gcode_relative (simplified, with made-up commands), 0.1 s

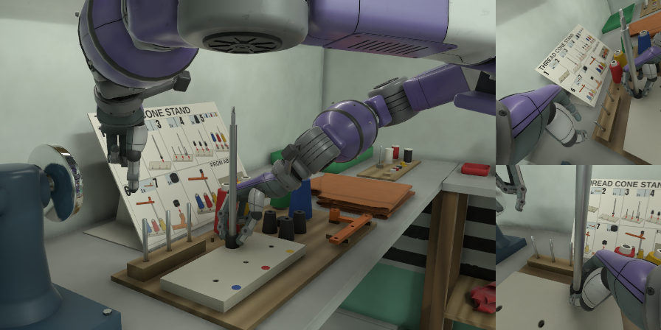R 511 94 51, 3 50 -87, 100 -3 1, 19, tips 15 29 124, 24 62 125, 6 63 126, -10 40 62. L 576 273 184, 0 0 -100, -77 64 0, 10, tips 15 -29 124, 15 -64 125, 6 -43 75, -10 -40 66. Base. Camera 41 734 360, 55 -81 -21, -82 -57 1

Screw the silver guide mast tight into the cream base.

T1 G91 G1 X-0.6 Y0.2 Z0.1 A0.0 B0.0 C-4.1 S3.9
T1 M100 (ring) 0.0 0.0 -1.0
T2 G91 G1 X0.0 Y0.0 Z0.0 A0.0 B0.0 C0.0 S10.0
